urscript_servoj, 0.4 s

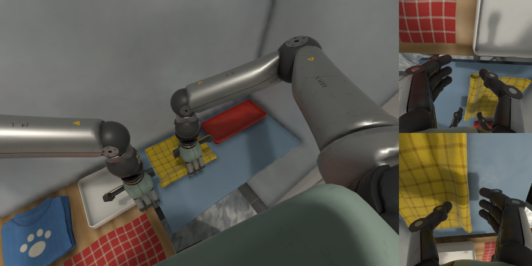R joints 88 30 -111 108 -69 -8 -21, 453 -129 65, 0 0 -100, -99 -14 0, 50, tips 0 -34 145, 23 33 147, 0 33 146, -23 33 147. L joints 96 16 -118 117 -64 -6 17, 393 55 87, 1 0 -100, 99 16 1, 50, tips 0 35 145, 23 -33 147, 0 -33 146, -23 -33 147. Torso joints 785. Base. Head -23 52. Camera 124 -30 705, 56 -24 -79, -39 -92 0
servoj([1.5409, 0.5194, -1.9443, 1.8835, -1.2080, -0.1410, -0.3707]) # right
rq_move(155) # right
set_thumb([0.000, -0.034, 0.145]) # right
set_index([0.023, 0.033, 0.147]) # right
set_middle([0.000, 0.033, 0.146]) # right
set_ring([-0.023, 0.033, 0.147]) # right
servoj([1.6823, 0.2845, -2.0548, 2.0408, -1.1189, -0.1123, 0.2952]) # left
rq_move(154) # left
set_thumb([0.000, 0.035, 0.145]) # left
set_index([0.023, -0.033, 0.147]) # left
set_middle([0.000, -0.033, 0.146]) # left
set_ring([-0.023, -0.033, 0.147]) # left
set_torso([0.785])
set_base([0.000, 0.000, 0.0000])
set_head([-0.4000, 0.9106])

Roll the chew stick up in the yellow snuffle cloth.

servoj([1.5390, 0.5176, -1.9420, 1.8911, -1.2115, -0.1405, -0.3622]) # right
rq_move(154) # right
servoj([1.6799, 0.3021, -2.0512, 2.1335, -1.1366, -0.1462, 0.3627]) # left
set_thumb([0.000, 0.034, 0.145]) # left
set_base([0.000, 0.000, -0.0003])
